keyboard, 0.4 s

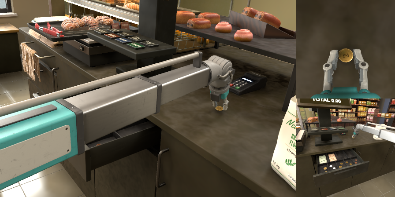R 298 473 986, 26 89 38, 82 1 -57, 27. Camera 1499, 2 42 91, 100 -6 0

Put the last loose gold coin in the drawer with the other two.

> a86 s40 q8 x4
